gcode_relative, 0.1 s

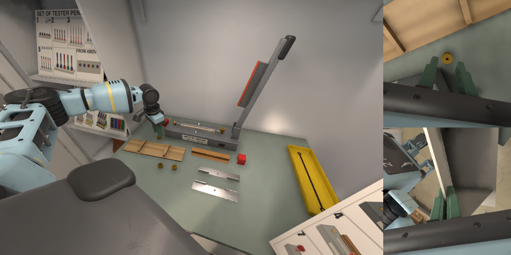R 353 -312 281, -41 28 -87, 72 -49 -50, 3. L 471 491 50, 2 -1 -100, 21 98 0, 33. Base. Head 37 39. Camera 172 51 486, 62 46 -63, 60 -80 0

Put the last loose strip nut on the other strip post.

T1 G91 G1 X0.0 Y0.0 Z0.0 A0.0 B0.0 C0.0 S0.3
T2 G91 G1 X0.3 Y0.3 Z-8.7
